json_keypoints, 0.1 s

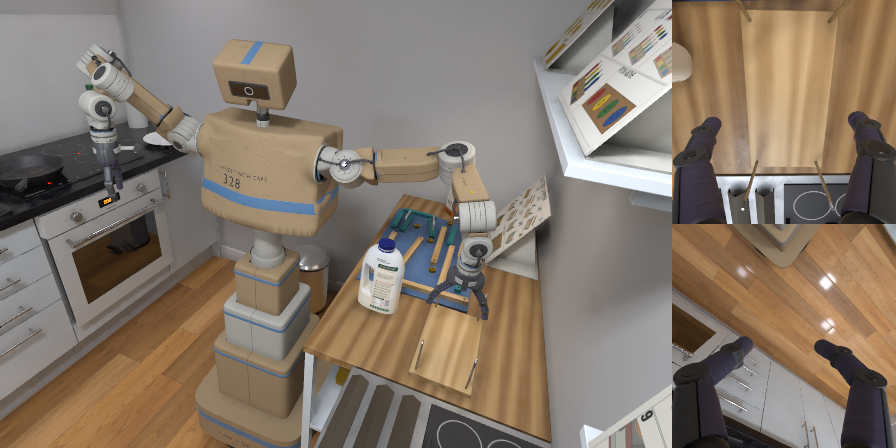R 294 -310 331, 0 0 -100, 80 61 0, 62, tips 0 -40 146, 0 39 147. L 128 658 142, -15 1 -99, -1 100 1, 126, tips 0 74 146, 0 -73 147. Base. Camera 1006 593 837, -82 -28 -50, -36 93 7
{"right": {"points": [293.8, -310.0, 451.2, 261.8, -335.3, 331.1, 327.0, -285.6, 331.3], "thumb": [0.0, -39.6, 146.3], "index": [0.0, 39.0, 146.8]}, "left": {"points": [145.7, 656.9, 261.1, 127.5, 731.1, 143.1, 128.8, 585.0, 141.6], "thumb": [0.0, 73.8, 145.9], "index": [0.0, -73.2, 146.7]}, "base": [0.0, 0.0, 0.000]}

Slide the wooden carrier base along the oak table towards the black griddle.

{"right": {"points": [293.0, -311.2, 451.3, 261.1, -336.3, 331.1, 326.3, -286.6, 331.4], "thumb": [0.0, -39.5, 146.3], "index": [0.0, 38.7, 146.7]}, "left": {"points": [117.3, 618.0, 257.0, 85.3, 680.0, 140.4, 120.5, 557.4, 135.4], "thumb": [0.0, 61.8, 145.9], "index": [0.0, -61.2, 146.7]}}
